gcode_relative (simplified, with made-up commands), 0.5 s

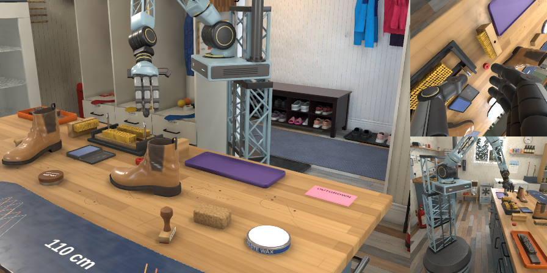R 485 521 160, 5 54 -84, 2 84 54, 48, tips 0 -37 176, 30 35 178, 0 34 178, -30 35 178. Base. Camera 648 2029 530, -23 -92 -31, -97 25 -1

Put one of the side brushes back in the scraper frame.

G91 G1 X-24.7 Y58.3 Z-5.2 A2.0 B28.1 C-50.5 S47.7
